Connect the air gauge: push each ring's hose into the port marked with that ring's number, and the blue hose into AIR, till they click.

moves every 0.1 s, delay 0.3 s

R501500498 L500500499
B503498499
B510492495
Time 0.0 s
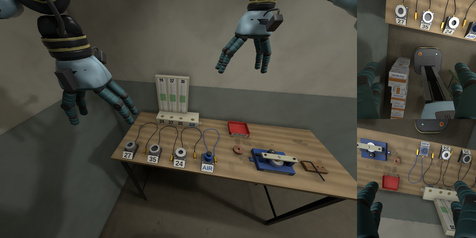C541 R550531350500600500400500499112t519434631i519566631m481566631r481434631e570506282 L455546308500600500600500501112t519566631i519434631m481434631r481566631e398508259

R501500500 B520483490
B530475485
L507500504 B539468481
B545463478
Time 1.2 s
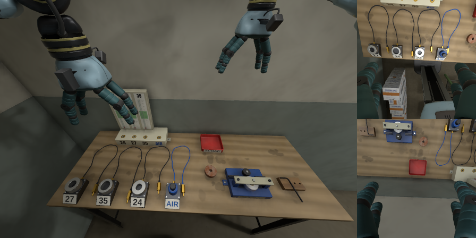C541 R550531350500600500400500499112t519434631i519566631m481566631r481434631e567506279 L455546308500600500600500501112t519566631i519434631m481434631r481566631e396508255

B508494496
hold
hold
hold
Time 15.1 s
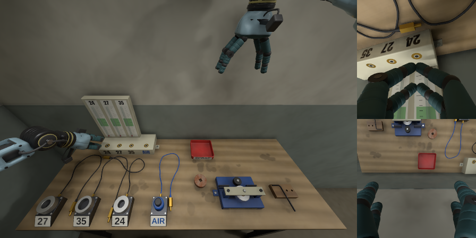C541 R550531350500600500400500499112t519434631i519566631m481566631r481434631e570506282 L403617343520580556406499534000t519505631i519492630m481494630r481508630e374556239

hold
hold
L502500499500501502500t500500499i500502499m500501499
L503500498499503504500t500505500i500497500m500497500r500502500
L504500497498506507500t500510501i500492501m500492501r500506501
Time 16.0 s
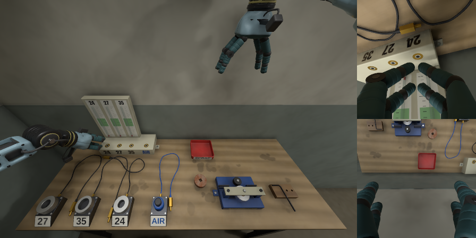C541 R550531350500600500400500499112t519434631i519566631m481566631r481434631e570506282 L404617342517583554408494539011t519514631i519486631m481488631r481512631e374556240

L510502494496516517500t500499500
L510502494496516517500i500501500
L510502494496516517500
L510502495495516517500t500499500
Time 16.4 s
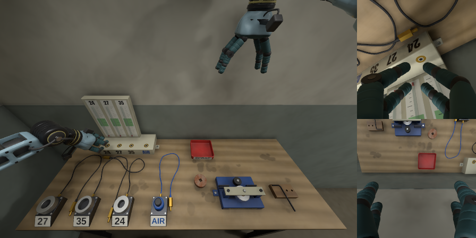C541 R550531350500600500400500499112t519434631i519566631m481566631r481434631e570506282 L406618341512587548418482554018t519517631i519483631m481484631r481515631e374556243

Re499502502 L510502495495516517500i500501500e504497517
L510502495496516517500
L510502494496516517500
L510502494496516517500
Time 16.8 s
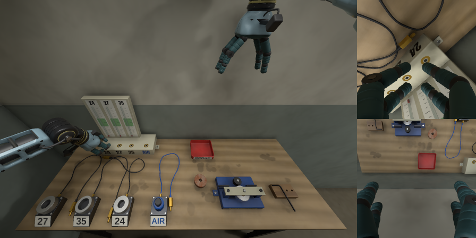C541 R550531350500600500400500499112t519434631i519566631m481566631r481434631e570506282 L409619339502591542435470570016t519516631i519484631m481484631r481515631e375556247

L510502494496516517500
L510502494496516517500
L510502494496516517500
L510502494495516517500
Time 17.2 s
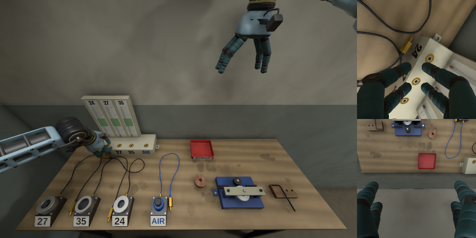C541 R550531350500600500400500499112t519434631i519566631m481566631r481434631e570506282 L412620337492592538456462582015t519516631i519484631m481484631r481515631e376556252

L510502494495516517500
L510503494495516517500
L510503494496516517500
L510503494496516517500
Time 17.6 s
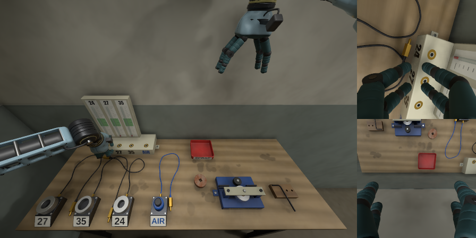C541 R550531350500600500400500499112t519434631i519566631m481566631r481434631e570506282 L415621336480591536481461590015t519516631i519484631m481484631r481515631e378556257

L510503494496517517500
L510503494496517517500e509497518
L510502494496516517500
L510502494496516517500
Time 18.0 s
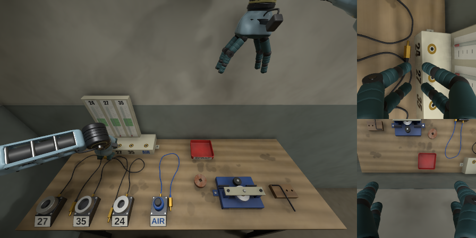C541 R550531350500600500400500499112t519434631i519566631m481566631r481434631e570506282 L418622334467587536510465593015t519516631i519484631m481484631r481515631e381556264

L510502494495516517500
L509503494495516517500
L509504493496516517500
L509505493496516516500
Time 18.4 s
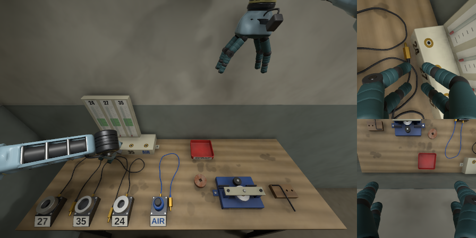C541 R550531350500600500400500499112t519434631i519566631m481566631r481434631e570506282 L421623332459582539532473591015t519516631i519484631m481484631r481515631e383555268

L508507494496516516500
L506510495496515515500
L505513496497513514500
L503512497497510510500
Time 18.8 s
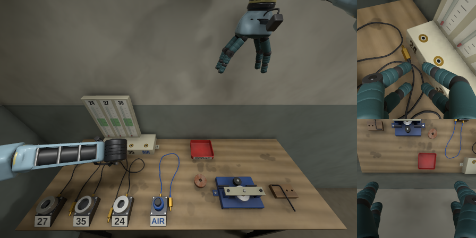C541 R550531350500600500400500499112t519434631i519566631m481566631r481434631e570506282 L423624330451575544553486584015t519516631i519484631m481484631r481515631e386556273

L502509499498506507500
L501505499
L500503499500501502500
hold
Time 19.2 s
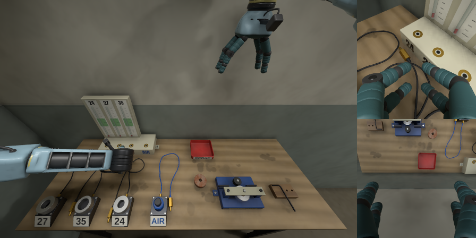C541 R550531350500600500400500499112t519434631i519566631m481566631r481434631e570506282 L425629330446569549567499575015t519516631i519484631m481484631r481515631e390558278

hold
L501499499
hold
L500502500501501501500
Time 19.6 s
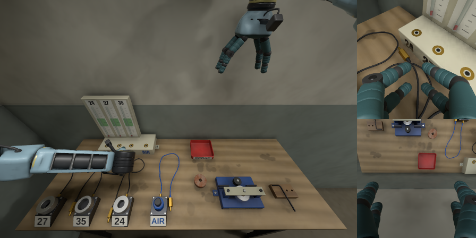C541 R550531350500600500400500499112t519434631i519566631m481566631r481434631e570506282 L425630330445568549567501574015t519516631i519484631m481484631r481515631e391558279

L499506501502502502500
L498512503504502504500
L497516504506502505500
L496518504506502505500
L497517503505503505500
L498512502
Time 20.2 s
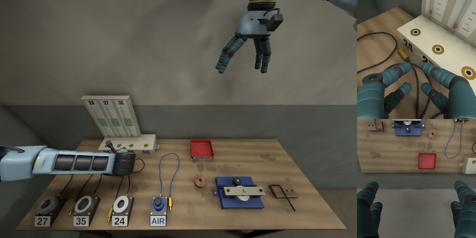C541 R550531350500600500400500499112t519434631i519566631m481566631r481434631e570506282 L424632330445566551568501573015t519516631i519484631m481484631r481515631e391559279

L499507501
L500502500501500500500
hold
hold
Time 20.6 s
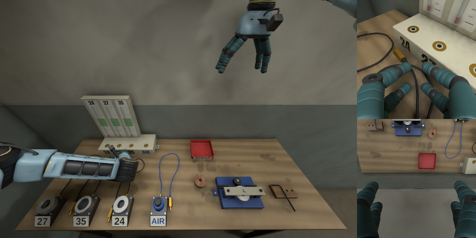C541 R550531350500600500400500499112t519434631i519566631m481566631r481434631e570506282 L423637332443559556570500571015t519516631i519484631m481484631r481515631e394563281

Lt500494500i500505500m500505500r500496500
hold
Lt500494500i500505500r500495500
Lt500494500i500505500m500505500r500495500
Lt500494500i500505500m500505500r500495500
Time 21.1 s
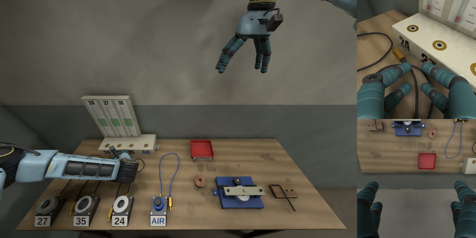C541 R550531350500600500400500499112t519434631i519566631m481566631r481434631e570506282 L423638332443559557570500571013t519514631i519485631m481485631r481515631e394563282

Li500505500m500506500r500495500
Lt500495500i500505500m500506500r500495500
Lt500494499i500506499m500507499r500495500
Lt500495499i500507499m500507499r500495500
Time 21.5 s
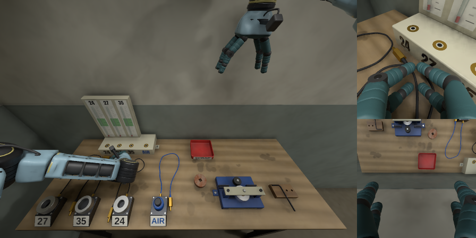C541 R550531350500600500400500499112t519434631i519566631m481566631r481434631e570506282 L423638332442559557570500571000t519506631i519491631m481488632r481509631e394563282

L501498499i500508499m500508499r500494500
L501494498m500509498
L503487496t500494498i500508497m500507497r500495498
L505481492t500489495i500515492m500515493r500487493
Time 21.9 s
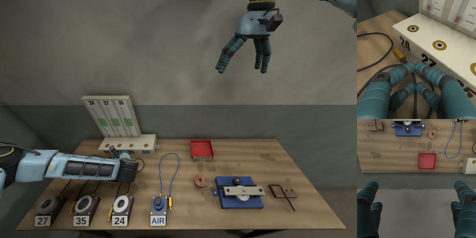C541 R550531350500600500400500499112t519434631i519566631m481566631r481434631e570506282 L423638332442559557570500571000t519504633i519492633m481491633r481505632e394563282

L509481487t500484492i500523487m500523488r500479488e500492501
L512485483t500481489i500528483m500527484r500474484
L515491479
L517496477
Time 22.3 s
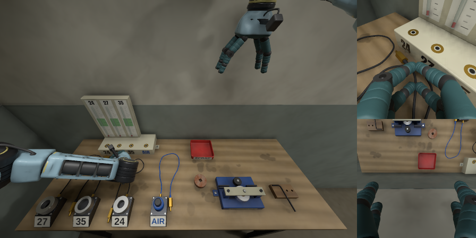C541 R550531350500600500400500499112t519434631i519566631m481566631r481434631e570506282 L424633331443559557570500571000t519504633i519493633m481492633r481505633e393562281

L518501476
L517504477
L515509480
L512512484
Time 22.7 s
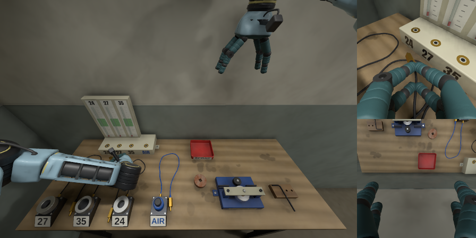C541 R550531350500600500400500499112t519434631i519566631m481566631r481434631e570506282 L429631324443559557570499571000t519503632i519493633m481493633r481504632e394561282

L508513489
L505510493
L503506496
hold
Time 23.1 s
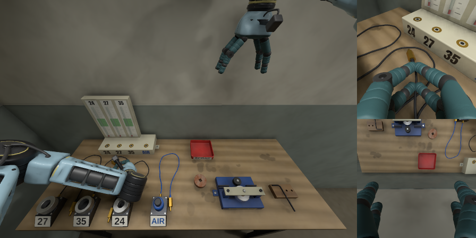C541 R550531350500600500400500499112t519434631i519566631m481566631r481434631e570506282 L434634318443559557570500571000t519503632i519493633m481493633r481504632e398565285

hold
hold
hold
hold
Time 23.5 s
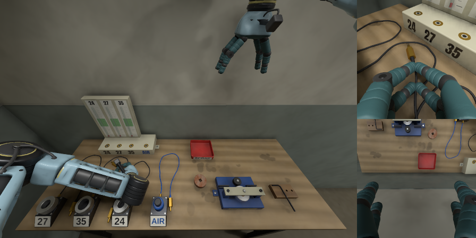C541 R550531350500600500400500499112t519434631i519566631m481566631r481434631e570506282 L435636316443559557570500571000t519503632i519493633m481493633r481504632e400567286

L499499499
hold
hold
hold
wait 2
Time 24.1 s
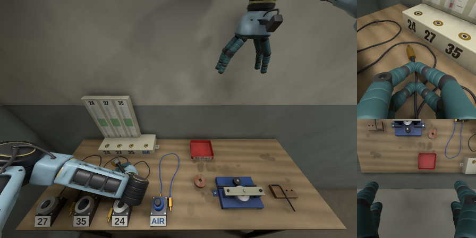C541 R550531350500600500400500499112t519434631i519566631m481566631r481434631e570506282 L435636316443559557570500571000t519503632i519493633m481493633r481504632e400567286

hold
Lt500483490i500526484m500525485r500476485
Lt500492494i500516490m500516490r500486491
Lt500505498i500501496m500501496r500502497
Lt500511499i500492498m500492498r500510499
Lt500510500i500491499m500491499r500512499
hold
Lm500497500r500504500
hold
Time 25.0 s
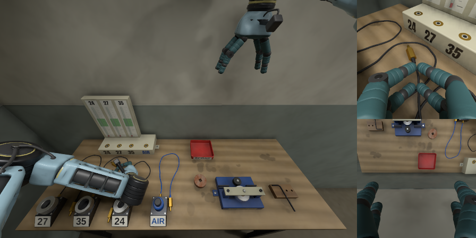C541 R550531350500600500400500499112t519434631i519566631m481566631r481434631e570506282 L435636316443559557570500571008t519512631i519489630m481488630r481512631e400567286

L499499500
L498498501500499500500
L495497503500496500500
L490496507500492500500
L485495511500488500500e498494500
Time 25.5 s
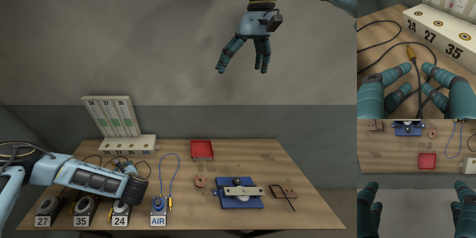C541 R550531350500600500400500499112t519434631i519566631m481566631r481434631e570506282 L435636317443559557570500571014t519515631i519485631m481484631r481516631e399567285

L481494513500486500500e499488502
L481494514500486500500e502487504
L483494512500488500500
L488495509500491500500
